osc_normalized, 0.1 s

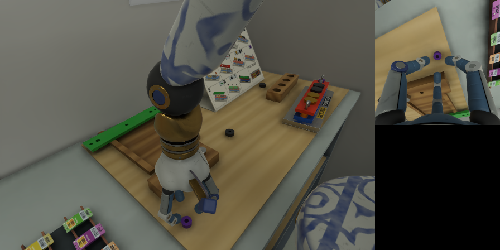R 397 181 65, 1 0 -100, 79 62 1, 36, tips 0 -26 146, 22 13 147, -22 13 146. Base. Camera 204 349 425, 60 -58 -55, -72 -69 -5

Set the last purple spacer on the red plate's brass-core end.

[-0.004, -0.002, -0.020, 0.000, 0.000, 0.000, 0.50, 0.000, 0.000, 0.000, 0.000, 0.000, 0.000, 0.000, 0.000, 0.000, 0.000, 0.000, 0.000]
